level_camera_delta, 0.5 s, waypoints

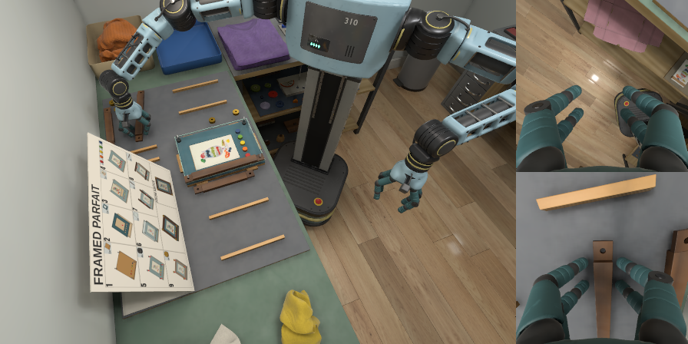R -461 831 729, 0 100 0, -98 0 -19, 37, tips 19 -26 131, 19 27 131, -19 28 131, -19 -27 131. L 378 731 380, -14 97 -20, -82 0 57, 55, tips 19 35 131, 19 -35 131, -19 -35 131, -19 35 131. Base. Camera 1636, 0 84 54, 100 1 0

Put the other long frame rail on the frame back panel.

R500500500500500500483t500509500i500491500m500491500r500511500 L500500500500500500501t500500500i500500500m500500500r500500500 B500500500
